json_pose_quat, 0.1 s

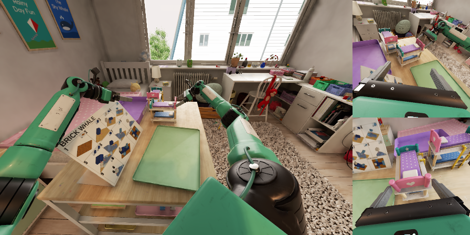R 693 -654 173, 60 55 -58, 68 -73 0, 110. L 733 -276 320, 10 -88 -47, -99 -12 1, 110. Base. Head -45 34. Camera 108 -56 581, 59 -59 -55, -71 -71 0
{"right": {"position": [0.693, -0.654, 0.173], "rotation": [0.166, -0.827, -0.325, -0.428], "gripper": 0.110}, "left": {"position": [0.733, -0.276, 0.320], "rotation": [0.344, 0.642, -0.568, 0.383], "gripper": 0.110}, "base": [0.000, 0.000, 0.000], "head": [-0.785, 0.592]}

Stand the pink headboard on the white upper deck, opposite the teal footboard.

{"right": {"position": [0.679, -0.660, 0.188]}, "left": {"position": [0.733, -0.276, 0.319]}, "head": [-0.784, 0.592]}
